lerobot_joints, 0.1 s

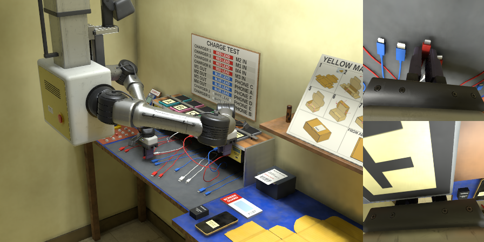R joints 82 59 -95 105 -97 79 47, 500 -323 966, 0 0 -100, 0 -100 0, 23. L joints 81 17 -120 117 -114 66 -70, 340 30 846, 0 0 -100, -5 100 0, 11. Torso joints 377. Camera -680 -1661 1854, 54 75 -39, 81 -58 0
{"right_j1.pos": 82.1, "right_j2.pos": 58.5, "right_j3.pos": -95.3, "right_j4.pos": 104.9, "right_j5.pos": -97.2, "right_j6.pos": 79.2, "right_j7.pos": 47.1, "right_grip.pos": 24, "left_j1.pos": 81.0, "left_j2.pos": 17.2, "left_j3.pos": -119.7, "left_j4.pos": 116.8, "left_j5.pos": -114.1, "left_j6.pos": 65.9, "left_j7.pos": -69.9, "left_grip.pos": 12, "t1.pos": 377.2}

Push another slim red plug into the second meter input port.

{"right_j1.pos": 83.9, "right_j2.pos": 60.6, "right_j3.pos": -94.3, "right_j4.pos": 109.3, "right_j5.pos": -96.0, "right_j6.pos": 81.7, "right_j7.pos": 45.2, "right_grip.pos": 24, "left_j1.pos": 83.5, "left_j2.pos": 19.2, "left_j3.pos": -116.4, "left_j4.pos": 120.8, "left_j5.pos": -111.0, "left_j6.pos": 69.2, "left_j7.pos": -62.1, "left_grip.pos": 0, "t1.pos": 377.1}
